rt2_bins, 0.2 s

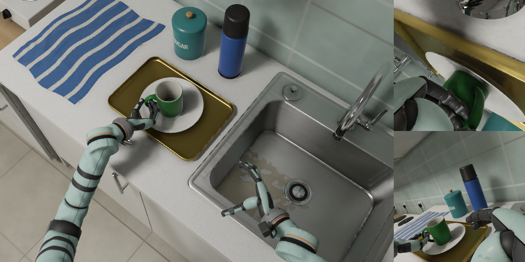R 522 82 193, -29 88 -38, 95 32 3, 81, tips 13 -24 96, 17 103 96, 4 103 98. L 624 444 75, 83 54 -11, -48 80 35, 10, tips 14 -27 105, 20 -50 105, 3 -50 105. Camera 206 -45 1088, 38 28 -88, 61 -79 2

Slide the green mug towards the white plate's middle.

0 128 128 128 128 128 128 0 128 128 128 128 128 128 128 128 128 121 124 130 128 128 119 202 128 131 127 127 124 128 128 124 128
